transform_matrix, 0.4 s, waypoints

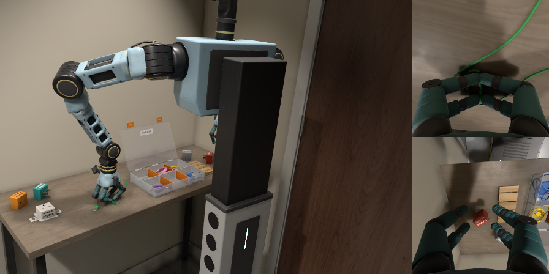R 359 -291 896, 0 0 -100, -10 99 0, 40, tips 19 -28 131, 19 28 131, -19 28 131, -19 -28 131. L 294 299 754, 0 0 -100, 31 -95 0, 0, tips 19 5 110, 19 -7 110, -19 -9 107, -19 9 107. Base. Camera -864 750 1465, 75 -58 -33, -59 -80 8
right matrix: -0.995 -0.101 -0.001 0.359 -0.101 0.995 0.002 -0.291 0.000 0.002 -1.000 0.896; gripper: 0.040; thumb: 0.019 -0.028 0.131; index: 0.019 0.028 0.131; middle: -0.019 0.028 0.131; ring: -0.019 -0.028 0.131
left matrix: 0.949 0.315 0.002 0.294 0.315 -0.949 0.000 0.299 0.002 0.001 -1.000 0.754; gripper: 0.000; thumb: 0.019 0.005 0.110; index: 0.019 -0.007 0.110; middle: -0.019 -0.009 0.107; ring: -0.019 0.009 0.107
base: 0.000 0.000 0.000

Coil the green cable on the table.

right matrix: -0.995 -0.102 0.014 0.359 -0.102 0.995 0.003 -0.290 -0.014 0.001 -1.000 0.896; index: 0.019 0.028 0.132
left matrix: 0.949 0.316 0.002 0.294 0.316 -0.949 0.003 0.301 0.003 -0.002 -1.000 0.752; gripper: 0.021; thumb: 0.019 0.019 0.110; index: 0.019 -0.020 0.110; middle: -0.019 -0.020 0.109; ring: -0.019 0.020 0.109
